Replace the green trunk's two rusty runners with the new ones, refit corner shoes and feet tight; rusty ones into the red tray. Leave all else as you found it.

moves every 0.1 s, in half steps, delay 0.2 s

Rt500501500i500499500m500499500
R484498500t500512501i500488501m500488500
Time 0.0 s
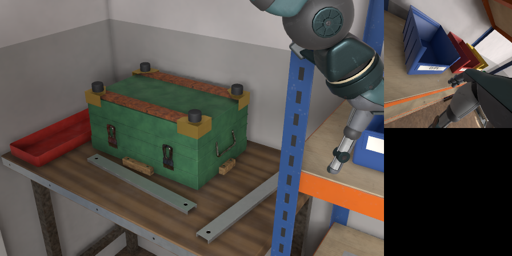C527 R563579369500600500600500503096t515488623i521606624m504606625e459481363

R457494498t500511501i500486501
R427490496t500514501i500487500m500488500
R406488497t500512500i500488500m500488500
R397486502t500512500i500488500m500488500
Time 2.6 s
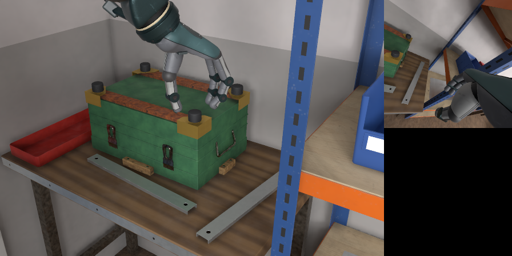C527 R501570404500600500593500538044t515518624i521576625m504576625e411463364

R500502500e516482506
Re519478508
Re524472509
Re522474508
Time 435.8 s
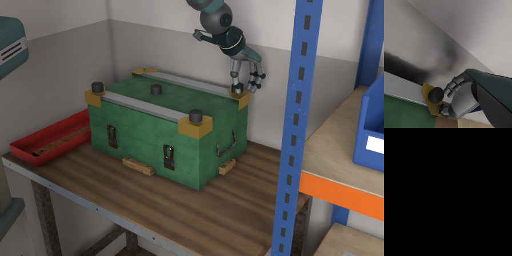C527 R536609516500600500583500556028t514525625i521567625m504568625e467490464

R481500541501494498500t507504500
R482500543500494500500t508506500
R467500533500492500500t506508499
R458500509
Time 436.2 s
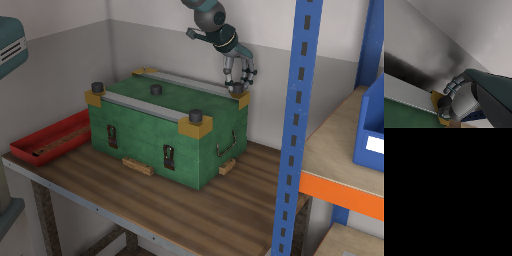C527 R531609523500600500580500560033t514520625i521568625m504568625e464490468

R464498483t499500500
R493498468500504500500t498499500
R530500465500508500500
R542502459500510500500t498499500
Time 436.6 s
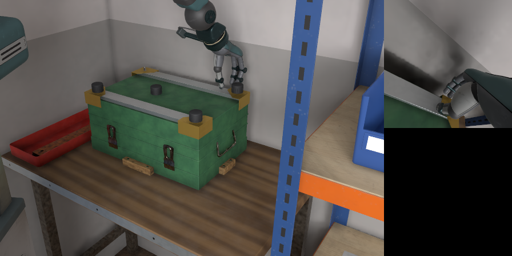C527 R524609523500600500578500563027t517527624i521568625m504568625e463486468

R533502442499512502500t499499500
R525500445500510500500
R529502469500508500500m500498499
R531502503i500494499
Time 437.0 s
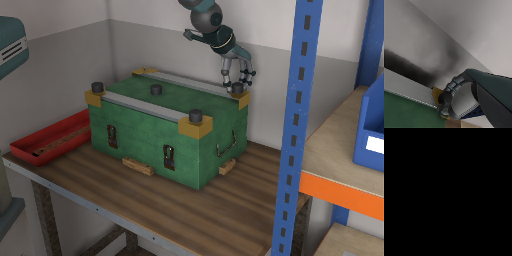C527 R531609514500600500582500557031t515526624i521574626m504569626e466486464

R524502531499498502500
R502500538500494500500i500499500m500501500
R476500529500492500500
R467498530500492500500
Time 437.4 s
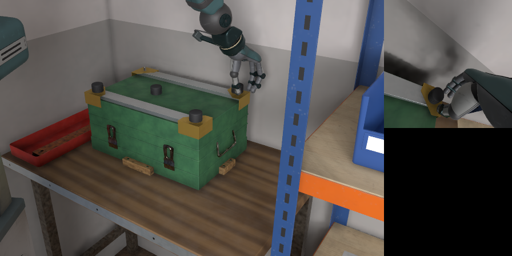C527 R536609516500600500583500556029t514524624i521568625m504568625e467490464

R478500542500494500500t507504500
R481500544501494498500t508506500
R467500533501492498500t506509499
R460498508t502505499
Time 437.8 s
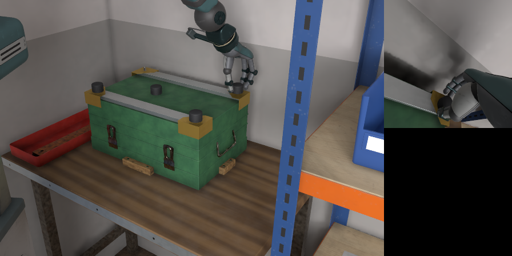C527 R531609523500600500580500561033t514520625i521568625m504569625e464490468

R466498482t499501500
R493500468500504500500t498498500
R527502465499508502500t498498500
R540502458499512502500
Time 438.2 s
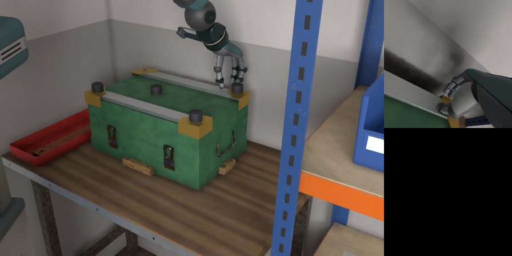C527 R525609523501600500578499563026t517527624i521568625m504569625e463486468

R533502442500512500500m499498500
R527500447500510500500m499495499
R530502470
R531502503i500494499m500499500
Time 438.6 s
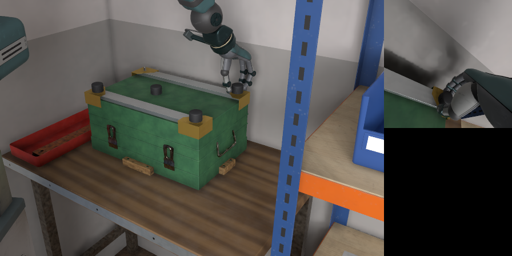C527 R531609515501600500582499557031t516525624i522574626m504569625e466486464

R522502529500498500500
R500500537500496500500m500501500
R476498529500494500500i500501500
R467498530500494500500
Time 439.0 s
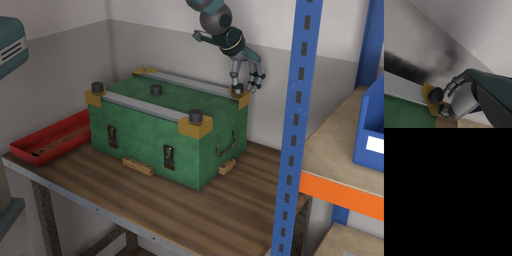C527 R536610516500600500582500557029t514524624i521568625m504568625e467490464

R478500542501492498500t506504500
R481500544501492498500t507506500
R467500533500492500500t505508500
R460498508t502505500
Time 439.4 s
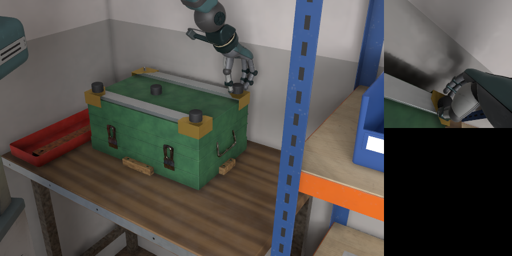C527 R531609523500600500579500561033t514520625i521569625m504568625e464490468

R467498483t499500500
R493500468500504500500
R527502465500508500500t498498500
R540502458500510500500
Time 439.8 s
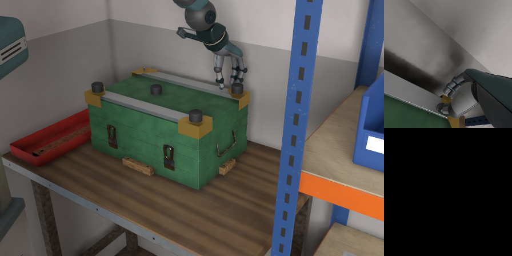C527 R525609523500600500578500563027t517527624i521569625m504568625e463487468

R533502442500512500500
R527500447500510500500m500496499
R530500470499508502500i499495500
R531502492i499493499
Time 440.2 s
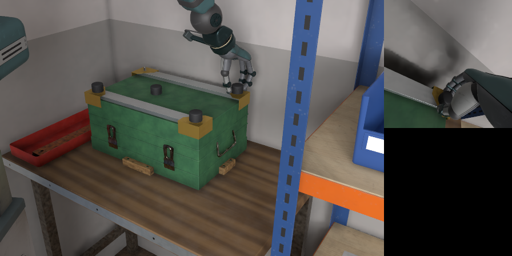C527 R531609514501600500582499557032t515525624i522574626m504569625e466487464

hold
R504500501i500499500
Ri500501500
hold
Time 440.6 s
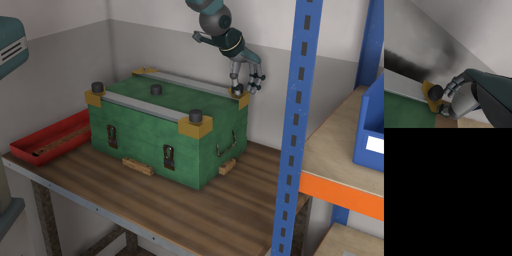C527 R536610512500600500583500555028t515525624i521567625m504568625e467488463

hold
R504500517500498500500
R503500531500496500500
R484500531500494500500
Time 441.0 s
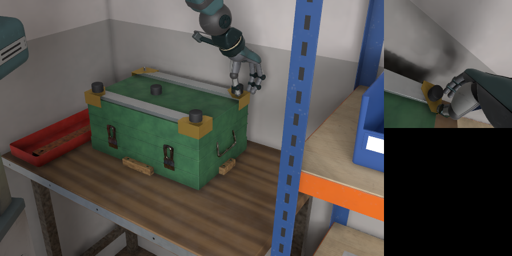C527 R536610513500600500583500555028t515525625i521568625m504568625e467489463

R468500525500494500500
R472500534500494500500t505502500
R484500544501492498500t506503500
R475500539501492498500t506505499
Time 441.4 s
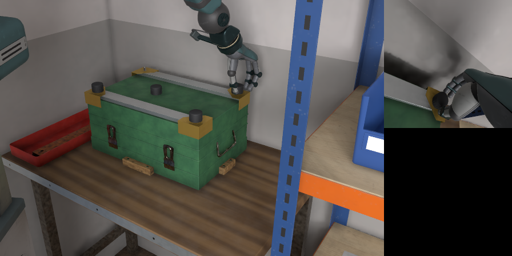C527 R532609518500600500581500559031t511522625i521568625m504568625e465489466

R459500523500494500500t504507499
R460498495t500503499
R478498474500502500500t499500500
R511500465500506500500t498499500
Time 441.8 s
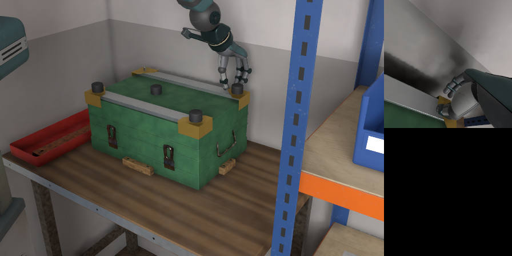C527 R526610525500600500578500563027t517526624i521568625m504568625e463488469

R537502463500510500500
R541502448500512500500m499498500
R530502436499512502500m499495499
R527502455499508502500m500495499
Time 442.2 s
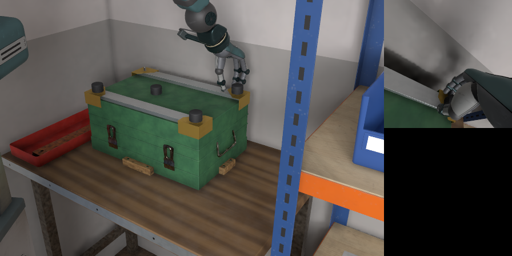C527 R529609519501600500581499559030t516526624i521568625m505573626e465487465

R531502485i499492499
R528500516i500494499m500500501
R514500536500496500500i500499500m500501500
R488500537500494500500
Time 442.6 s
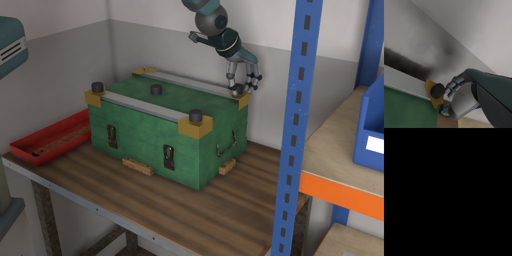C527 R535609512500600500583500555027t515526624i521568625m504567625e467489463

R468500528500492500500
R472498534500492500500
R484498544501494498500t506503500
R476500538501494498500t506505500
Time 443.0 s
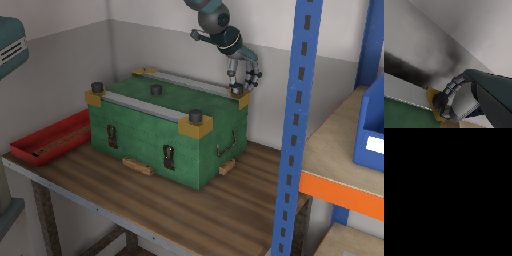C527 R532610518500600500581501559031t511522624i521568625m504568625e465489466

R461500522500494500500t504507500
R460500495t501503500
R477498475500502500500t499500500
R511498465500506500500t498499500
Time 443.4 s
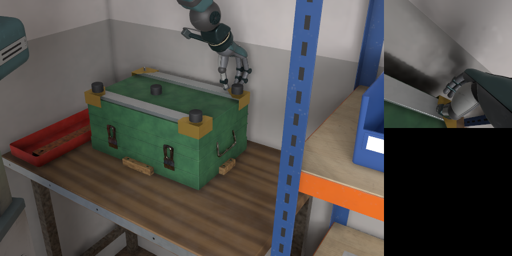C527 R526610525500600500578500563027t517526624i521568625m504568625e463488469

R538502461500510500500
R541502448500512500500t499499500
R527502439499512502500m499494499
R527500455499508502500m499494499
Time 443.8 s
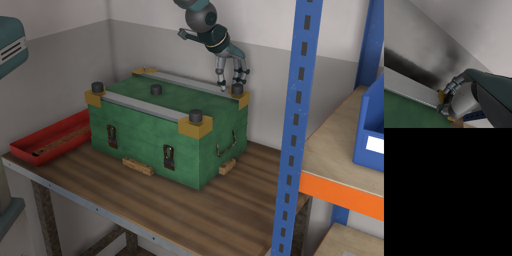C527 R529609519500600500581499559030t515526624i521568625m505573626e465487465

R531502485i499492499m500498500
R528500516i500494499m500501500
R514500536500496500500i500499500
R489500535500494500500m500501500
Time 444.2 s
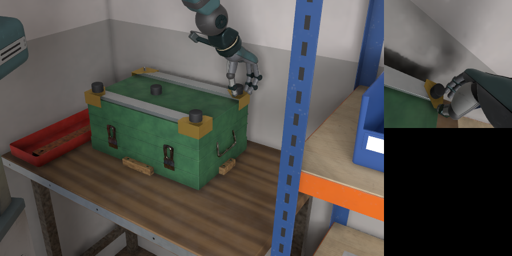C527 R535610512500600500583500555027t515525624i521568625m504567625e467489463

R467500527501492498500i500501500
R472498534501492498500t504502500
R484500544500492500500t505503500
R476500538500494500500t505505499
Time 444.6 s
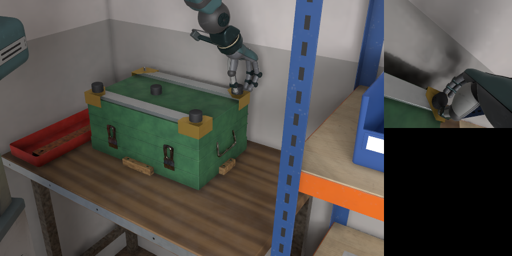C527 R532610518500600500581500559031t511522625i521568625m504568625e465489466

R461498522500494500500t504507499
R459498496t501503500
R477500475500502500500t499500500
R511500465500506500500
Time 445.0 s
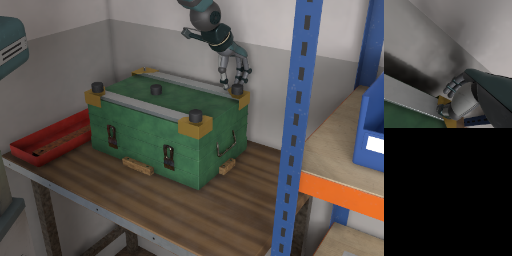C527 R526609525500600500578500563027t517526624i521568625m504568625e463488469

R538502461500510500500t499493500i500506500m500506500
R541502448500512500500t499492500i500508500m499507499
R529500438500512500500
R528498458500508500500
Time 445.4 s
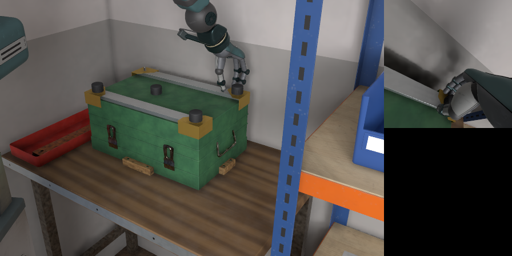C527 R529610518500600500580500559035t515523624i521571625m505575626e465487465

R532500487m500499500
R522502508494490495500i500499500
R500502516488476490500
R486498520486468486500
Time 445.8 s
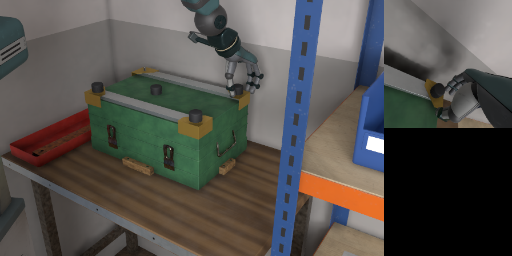C527 R535610512501600500583500556043t515518624i521576625m504577625e467488463

R482498519484468484500
R485502518484468484500
R485502518484468484500
R485502518487470484500
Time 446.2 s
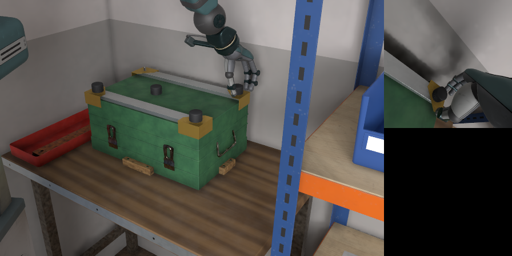C527 R533610515512599490569499573043t515518624i521576625m504576625e465488465

R487500515489474485500
R492500509494484492500
hold
hold
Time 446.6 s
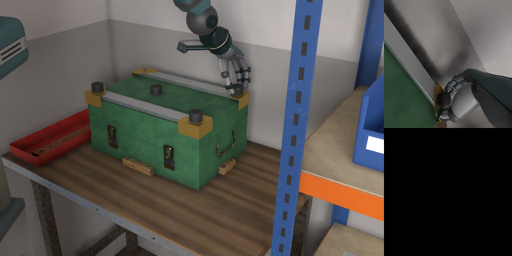C527 R531610518525596485552500585043t515518624i521576625m504576625e464488467

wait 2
R501500498i500499500
R504500495500500500500t500505500i500495500m500496500
hold
Ri500495500m500496500
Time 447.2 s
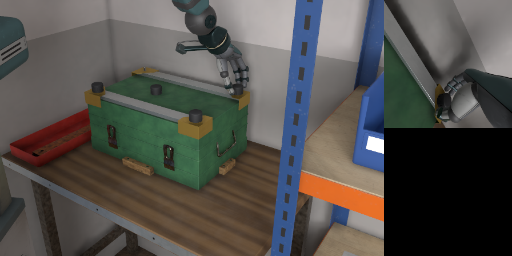C527 R531610518525596485552500586042t515518624i521575625m504575625e464488467

Rt500504500i500495500m500496500
Rt500504500i500495500m500496500
R499500502i500495500m500496500
Rt500504500i500501500m500496500
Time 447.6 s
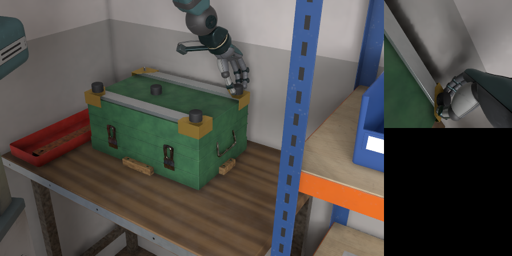C527 R531610518525596485552500585031t515524624i521569625m504570625e464488467

R500500500t500499500i500501500m500496500
Rm500498500
Rt501510498i500492498m500498499
R498500499t502518495i500487496m500496498
Rt501512497i500491498m500497499
R500500500502502501500t501513497i499490498m501496499
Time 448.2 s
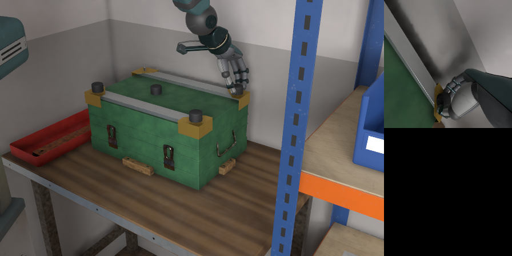C527 R531610518525596485552500586026t515526624i521567625m504566625e464488467

R500498500506510505500t501515496i499489497m501495498
R501498498511520509500t501517496i499488497m500494498
R503498497515524513500t502517495
R503498497515526513500t503518495i499487497m500494498
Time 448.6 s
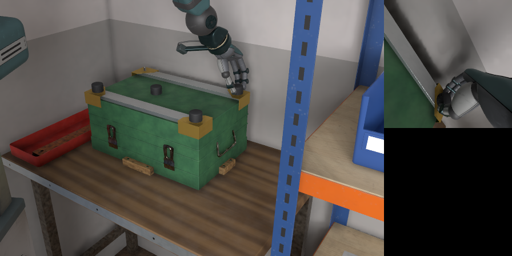C527 R531610518522597487556498583024t514527624i521567625m504566625e464488467

R503498497515526513500t504518495i499487496
R503498497515526513500t505520494i499486496m501493498
R504498495517526511500t506523492i499484494m501492497
R504498495517526511500t507524492i499483494
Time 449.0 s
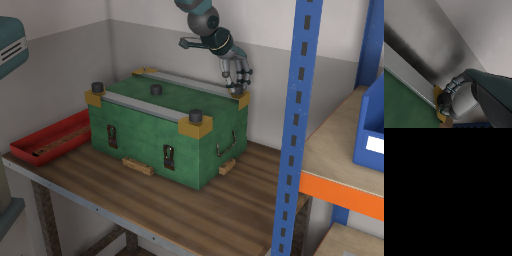C527 R531610518511599494570496571023t512528624i521566626m504566625e465488466

R503498497517526511500
R503498497517526511500
R503498497518528513500
R504498495518528513500
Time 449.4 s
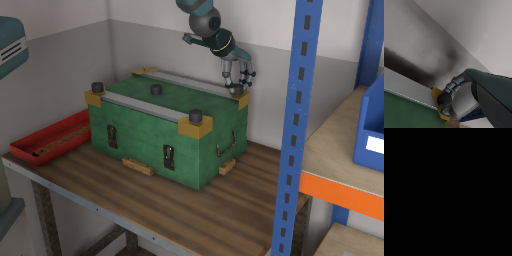C527 R531610518503600505583495556022t512528624i522566625m504565624e465488465

R504498495517526511500
R503498497517526511500t509523492m500493498
R503498497515524510500
R503498497514520509500
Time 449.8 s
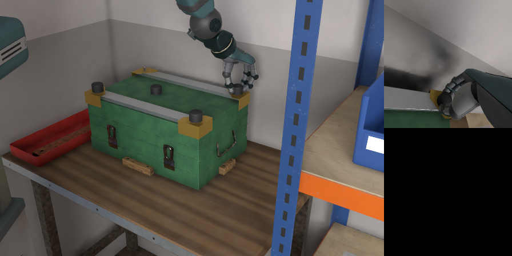C527 R531610518496599517592497539022t512528624i522566625m505565624e466488465

R501498498508514506500
hold
hold
R502498501494490495500t508518495i498487496m500495499
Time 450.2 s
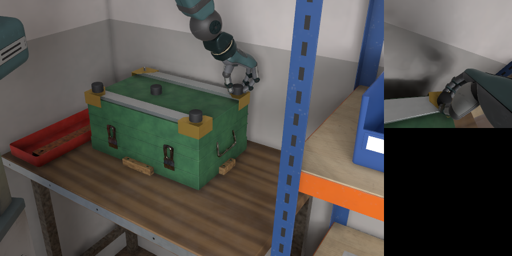C527 R531610517493597525596500527022t512528624i522566625m504565624e466488464

R500496503486478488500t503506499i499496499m500498500
R499496504482472487500t500499500i500501500m500501500
R499498504482470487500t499497500i501503500m500504500
R496498505482470487500t499496500i501505500m500506500
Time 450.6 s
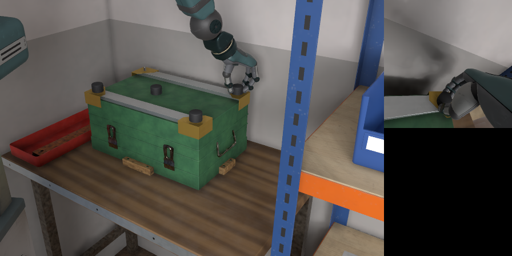C527 R531610517496598518593497537024t514527624i521567626m504565625e466488465

R496500505480470486500t500495500i500506500m500507501
R496500505480470486500t501496500i499504500
R495502503480470486500
R495500503483470486500t501499500
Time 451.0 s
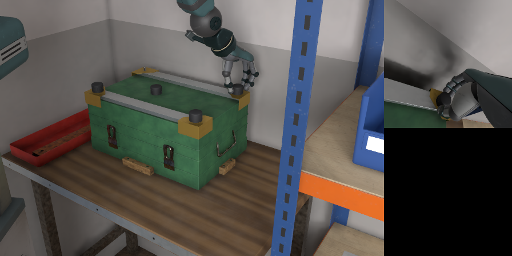C527 R532609518503600504582495557035t513522624i522572626m504571625e465488465

R495500503483470486500t501500500
R495500503480470486500
R496502502482470487500
R497502503485474487500
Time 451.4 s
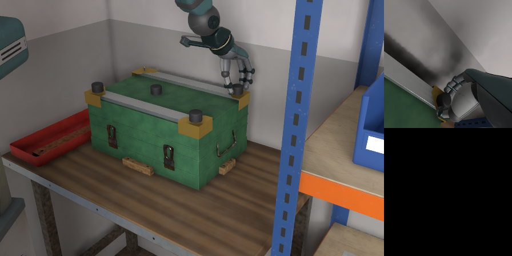C527 R531609518514599493567496574038t514520624i521573626m504573625e464488467

R497502503486478488500
R497500500492486494500
hold
hold
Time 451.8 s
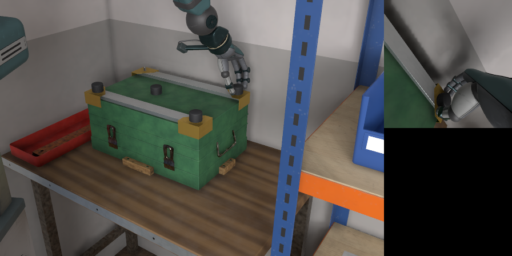C527 R531610518524596485553500585037t515521624i521573626m504573625e464488467

R500500500500500500500t500505500i500494500m500495500
hold
Ri500494500m500494500
Rt500504500i500494500m500494500
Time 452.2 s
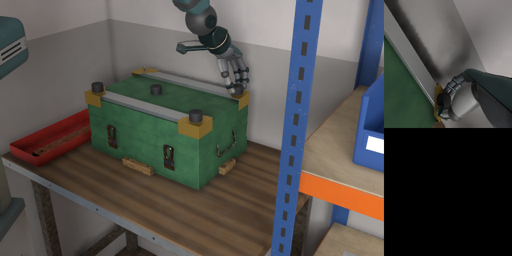C527 R531610518525596485552500585030t515524624i521569626m504569626e464488467

Rt500499500i500499500m500494500
R500500500t501508498i499494498m500497498
R501500498t502518495i499488496m500495497
Rt503526491i499483494m500493496
R501498498502502501500t503525492
R501498498506510505500i499483494m501492497
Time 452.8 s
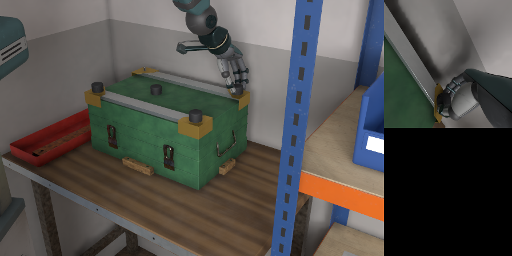C527 R531610518525596485552500585024t515526624i521565625m504566625e464488467

R501498498511518509500
R503498497514524512500
R504496495515526513500
R503496497517528511500
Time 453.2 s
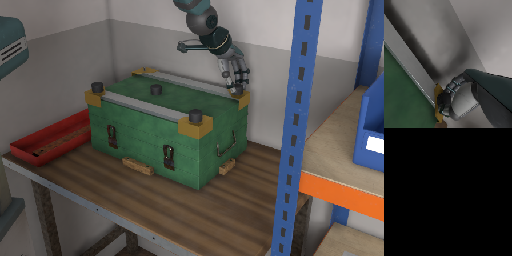C527 R531610518519597488559498581023t513527624i521565625m504565625e464488467

R505496497517528511500
R505496494517528511500t508525492
R505496494517528511500
R505498494517528511500t510525492
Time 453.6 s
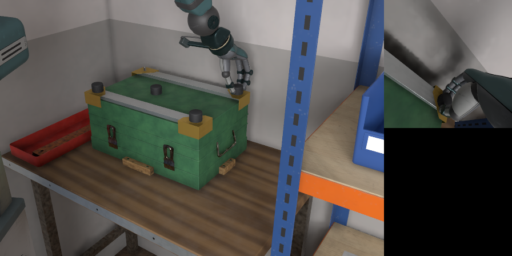C527 R531610518509600497574496567023t510527623i521564625m504566625e465488466

R505498494517526511500
R505498494517526511500
R505498494518528513500
R505498494518528513500
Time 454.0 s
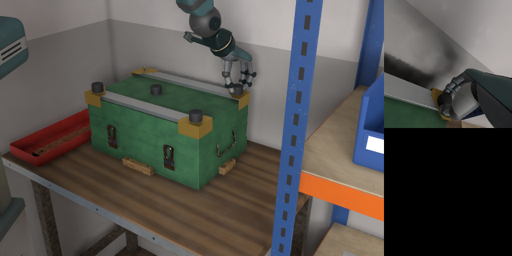C527 R531610518501600507585496552023t511527623i521565625m505566625e466488465

R502498494517528511500t511525492
R504498493517526511500
R504498493514522509500
R502496494509514505500
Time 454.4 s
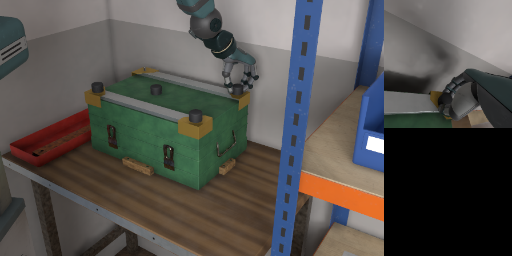C527 R531610518494598519594499535022t512528624i521564625m505566624e466488465

R502496494
hold
Rt511525492i499485495
R498498499500500500500
